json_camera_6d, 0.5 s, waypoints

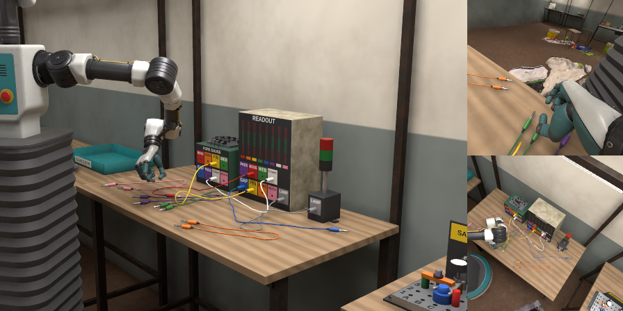R -269 94 1878, 37 93 -6, -55 17 -82, 12, tips 17 28 107, 17 66 108, 6 43 74, -10 41 66, -21 39 60. Base. Camera 1435, 0 -98 -21
{"arm": {"position": [-0.269, 0.094, 1.878], "rotation": [0.747, -0.335, -0.575, -0.551, 0.172, -0.816], "gripper": 0.012, "thumb": [0.017, 0.028, 0.107], "index": [0.017, 0.066, 0.108], "middle": [0.006, 0.043, 0.074], "ring": [-0.010, 0.041, 0.066], "little": [-0.021, 0.039, 0.060]}, "base": [0.000, 0.000, 0.000]}

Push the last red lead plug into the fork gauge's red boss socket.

{"arm": {"position": [-0.270, 0.095, 1.878], "rotation": [0.747, -0.334, -0.575, -0.551, 0.174, -0.816], "gripper": 0.012, "thumb": [0.017, 0.027, 0.107], "index": [0.017, 0.066, 0.108], "middle": [0.006, 0.043, 0.074], "ring": [-0.010, 0.041, 0.066], "little": [-0.022, 0.039, 0.060]}, "base": [0.019, -0.011, 0.250]}
